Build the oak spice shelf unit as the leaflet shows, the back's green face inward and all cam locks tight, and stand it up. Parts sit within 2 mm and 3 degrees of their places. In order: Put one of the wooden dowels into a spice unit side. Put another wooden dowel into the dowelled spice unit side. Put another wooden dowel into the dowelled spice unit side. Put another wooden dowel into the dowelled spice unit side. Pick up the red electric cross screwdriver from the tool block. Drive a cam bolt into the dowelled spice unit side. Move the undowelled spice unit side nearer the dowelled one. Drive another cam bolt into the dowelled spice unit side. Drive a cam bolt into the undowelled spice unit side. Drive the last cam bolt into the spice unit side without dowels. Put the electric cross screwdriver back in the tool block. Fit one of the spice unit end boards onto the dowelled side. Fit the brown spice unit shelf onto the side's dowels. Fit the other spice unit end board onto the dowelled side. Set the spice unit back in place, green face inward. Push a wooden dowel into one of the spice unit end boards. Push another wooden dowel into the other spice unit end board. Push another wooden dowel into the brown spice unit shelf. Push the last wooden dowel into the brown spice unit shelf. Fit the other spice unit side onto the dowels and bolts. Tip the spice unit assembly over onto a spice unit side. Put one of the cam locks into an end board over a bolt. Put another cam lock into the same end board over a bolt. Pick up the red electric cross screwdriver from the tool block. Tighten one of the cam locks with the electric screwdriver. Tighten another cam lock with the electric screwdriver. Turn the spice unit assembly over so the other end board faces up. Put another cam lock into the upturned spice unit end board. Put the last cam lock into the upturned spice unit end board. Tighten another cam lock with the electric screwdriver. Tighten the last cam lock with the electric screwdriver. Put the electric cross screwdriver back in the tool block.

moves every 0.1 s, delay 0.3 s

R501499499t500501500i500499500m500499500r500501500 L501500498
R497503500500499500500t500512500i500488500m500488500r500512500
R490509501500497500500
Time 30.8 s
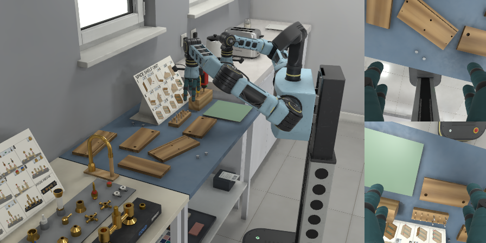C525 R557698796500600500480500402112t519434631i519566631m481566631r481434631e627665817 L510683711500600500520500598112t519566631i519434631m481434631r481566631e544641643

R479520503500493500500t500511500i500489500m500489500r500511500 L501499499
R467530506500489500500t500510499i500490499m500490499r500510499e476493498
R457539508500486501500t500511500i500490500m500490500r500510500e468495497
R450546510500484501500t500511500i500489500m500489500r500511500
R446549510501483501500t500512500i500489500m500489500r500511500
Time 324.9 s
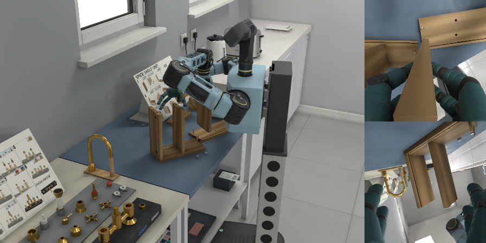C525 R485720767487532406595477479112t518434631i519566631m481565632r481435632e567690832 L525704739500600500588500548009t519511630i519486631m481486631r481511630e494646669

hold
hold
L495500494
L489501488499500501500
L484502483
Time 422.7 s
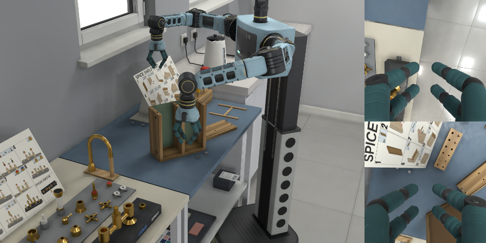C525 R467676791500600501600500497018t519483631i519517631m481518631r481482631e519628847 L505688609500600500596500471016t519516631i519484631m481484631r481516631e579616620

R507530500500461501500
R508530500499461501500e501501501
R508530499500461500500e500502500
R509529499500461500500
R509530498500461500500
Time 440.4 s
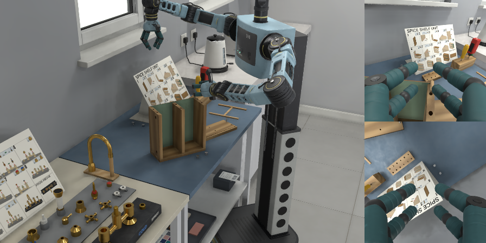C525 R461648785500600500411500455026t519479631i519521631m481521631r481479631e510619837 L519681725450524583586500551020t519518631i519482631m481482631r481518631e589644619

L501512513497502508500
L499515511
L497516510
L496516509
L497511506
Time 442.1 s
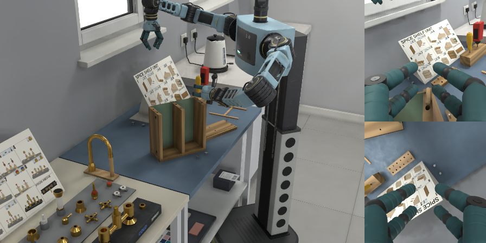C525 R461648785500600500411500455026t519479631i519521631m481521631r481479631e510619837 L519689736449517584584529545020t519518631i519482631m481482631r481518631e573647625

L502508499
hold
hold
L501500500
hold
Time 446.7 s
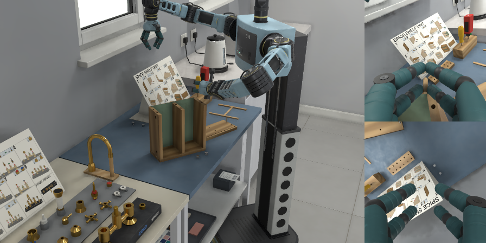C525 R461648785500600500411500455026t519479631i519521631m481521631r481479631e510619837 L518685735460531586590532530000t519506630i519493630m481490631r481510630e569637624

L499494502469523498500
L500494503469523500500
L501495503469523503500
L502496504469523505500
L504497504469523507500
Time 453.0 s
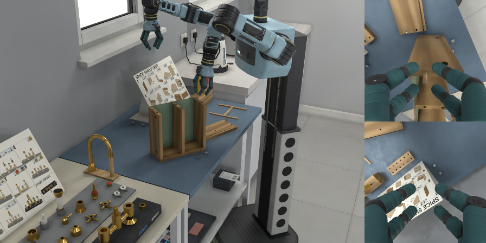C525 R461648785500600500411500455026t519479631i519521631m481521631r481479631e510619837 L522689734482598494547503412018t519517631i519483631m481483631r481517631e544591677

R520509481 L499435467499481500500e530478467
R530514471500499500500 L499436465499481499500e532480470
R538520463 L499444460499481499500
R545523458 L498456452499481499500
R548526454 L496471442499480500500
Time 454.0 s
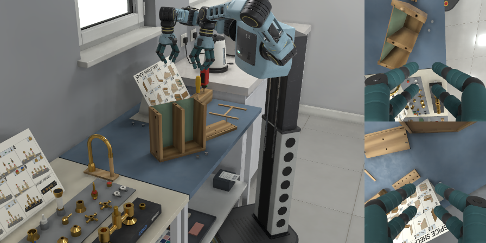C525 R483661763499600501411500454026t519479631i519521631m481521631r481479631e508622834 L520649702487598486583503444018t519517631i519483631m481483631r481517631e567579649

R551527452 L496500424499480500500e525524468
R551527452499499499500 L495500424499480500500e523528470
R548526455 L495500424499480500500
R543523460 L495501424498480500500e517528477
R534522469 L495500427498481500500e513525482
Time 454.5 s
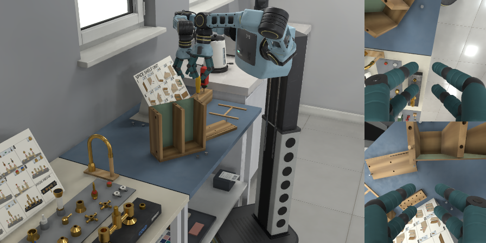C525 R504672743499600501411500454026t519479631i519521631m481521631r481479631e500624820 L517648670491598484595504469018t519517631i519483631m481483631r481517631e581585633

R523522480 L496500432498482500500e510520487
R512523491 L497500443498485500500
R505521497 L498500457498489500500
R502517501 L499500473498493500500
R501510502 L499500486499496500500
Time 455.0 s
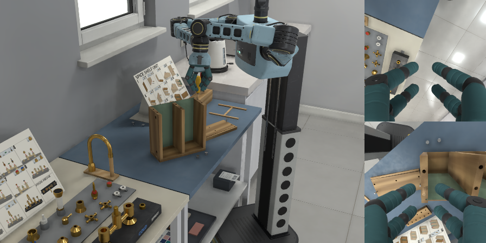C525 R519683729500600501412500453026t519479631i519521631m481521631r481479631e496629802 L515648639496598482600503496018t519517631i519483631m481483631r481517631e589597623

L500500495499498500500
hold
hold
hold
hold
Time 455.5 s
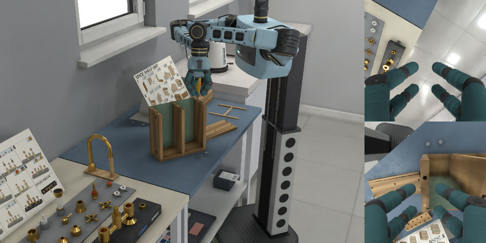C525 R520688728500600500412500453026t519479631i519521631m481521631r481479631e496632801 L515649629498598481600503504018t519517631i519483631m481483631r481517631e590599622

L501499502
L501499503
R500500502 L501499504
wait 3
L501499501
R501499501
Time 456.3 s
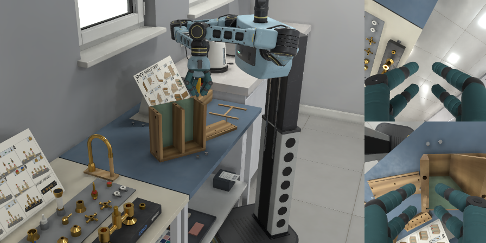C525 R520688728500600500412500453026t519479631i519521631m481521631r481479631e496632801 L515649630498598481600503504018t519517631i519483631m481483631r481517631e590599622

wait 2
R501503502
R500511502
R500520503
R500528503
R500532504
R500534504
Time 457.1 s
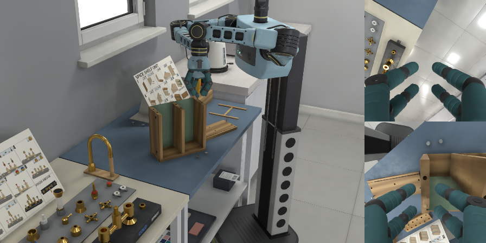C525 R520690729500600500412500453026t519479631i519521631m481521631r481479631e496633801 L515649630498598481600503504018t519517631i519483631m481483631r481517631e590599622

R500535503
R500536502
R501534502
R501528502
R501521502
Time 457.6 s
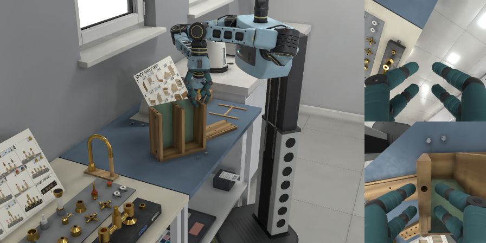C525 R519704729500600500412501453026t519479631i519521631m481521631r481479631e497639802 L515649630498598481600503504018t519517631i519483631m481483631r481517631e590599622

R500515501
R501513501
R501514501
R501515501
R500517501
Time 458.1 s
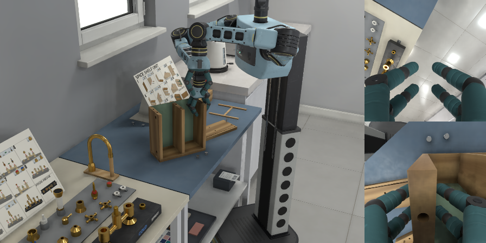C525 R519714729500600500412500453026t519479631i519521631m481521631r481479631e498644801 L515649630498598481600503504018t519517631i519483631m481483631r481517631e590599622

R500519502
R501521502
R501521502
hold
hold
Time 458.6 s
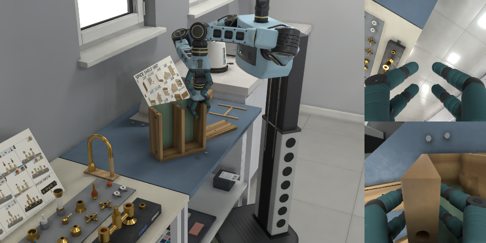C525 R519718729500600500412500453026t519479631i519521631m481521631r481479631e498645801 L515648630498598481600503504018t519517631i519483631m481483631r481517631e590599622

hold
R501509502
R501501502
R500489502
R500474501
R501454501
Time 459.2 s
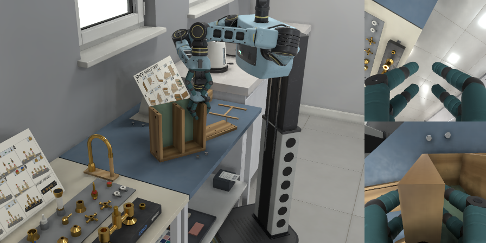C525 R519719729500600500412500453026t519479631i519521631m481521631r481479631e498646800 L515649630498598481600503504018t519517631i519483631m481483631r481517631e590599622

R502441503
R499440510
R493448520500501500500
R484464535501502500500
R476478549501503500500
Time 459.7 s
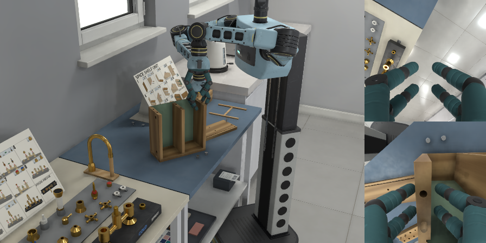C525 R519704730500600500412500453026t519479631i519521631m481521631r481479631e497640802 L515648630498598481600503504018t519517631i519483631m481483631r481517631e590599622

R470490560501503500500
R468496567501504500500
R468499570501504500500
R468500569501505500500
R470507565501504500500
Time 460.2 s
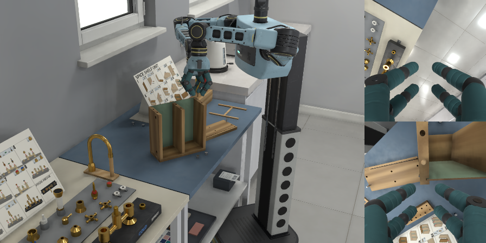C525 R510691746500600499410500456026t519479631i519521631m481521631r481479631e500632820 L514649630498598481600503504018t519517631i519483631m481483631r481517631e590599622

R472517558501504500500
R477534548501504500500
R482549538501505500500
R487561530501505500500
R489568525501504501500e501510500
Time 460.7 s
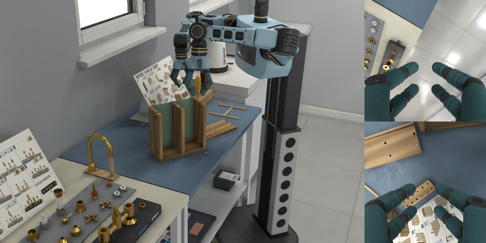C525 R497695773500600499408500461026t519479631i519521631m481521631r481479631e517630845 L515648630498598481600503504018t519517631i519483631m481483631r481517631e590599622

R490571523500504501500e497512496
R490571522500504501500
R491568521500504501500
R492562519500504501500
R494549515
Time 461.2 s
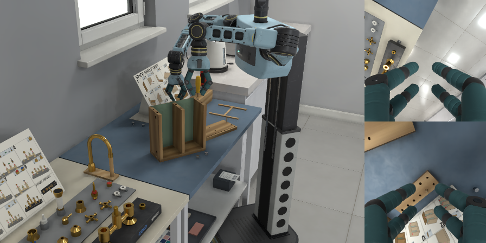C525 R490721785501600500405501468026t519479631i519521631m481521631r481479631e521634848 L514648630498598481600503504018t519517631i519483631m481483631r481517631e590599622

R496535511500502502500
R498519507
hold
R501502501
hold
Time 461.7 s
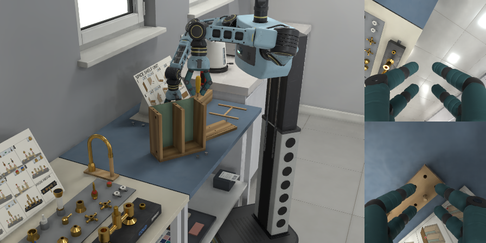C525 R487744792501600500404501472026t519479631i519521631m481521631r481479631e518642844 L514648630498598481600503504018t519517631i519483631m481483631r481517631e590599622

hold
hold
hold
R501500499
hold
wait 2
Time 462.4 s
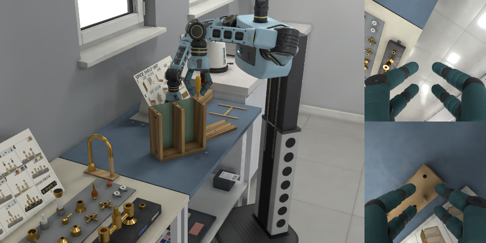C525 R487745792500600500404500472026t519479631i519521631m481521631r481479631e518642844 L514648630498598481600503504018t519517631i519483631m481483631r481517631e590599622

R501504500t500505500i500495500m500495500r500505500
R501508500t500508497i500488496m500489496r500511496
R501512500t500504500i500496500m500496500r500504500
R501514500t500509496i500486495m500487495r500513495
R501514500t500498501i500502501m500503501r500497501
R501512501t500498501m500503501r500497501
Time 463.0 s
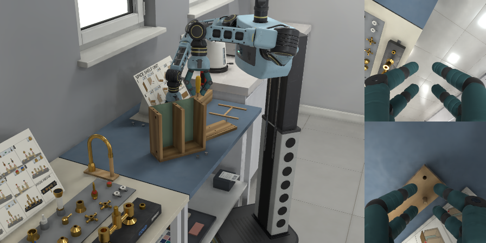C525 R487746792500600500404500472018t519483631i519517631m481517631r481483631e518643843 L514648630498598481600503504018t519517631i519483631m481483631r481517631e590599622

R501508500m500506503r500494503
hold
hold
hold
Rt500505500i500496501m500495500r500505500
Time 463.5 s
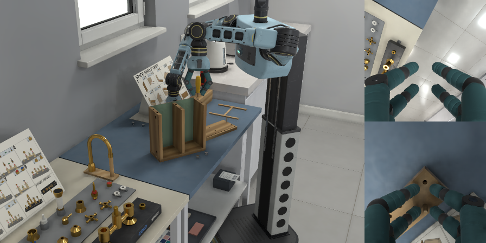C525 R487752792500600500404500472013t519485631i519514630m481515630r481485630e517646841 L514649630498598481600503504018t519517631i519483631m481483631r481517631e590599622

hold
Rt500505500m500494500r500506500
Rt500505500i500495500m500494500r500506500
Rt500505500i500494500m500495500r500505500
Rt500505500i500494500m500499500r500501500
R501499501t500502500m500497499r500503499
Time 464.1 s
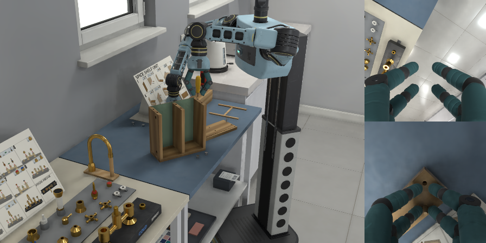C525 R487752792500600500404500472006t519489631i519512631m481511631r481489631e517646841 L514648630498598481600503504018t519517631i519483631m481483631r481517631e590599622

R501494501t500502499i500495498m500492497r500508497
R501487500t500504497i500493495m500489495r500511495
R501477500t500502498i500496497m500493497r500507497
R501467498i500497498r500507497
R500454495500499499500
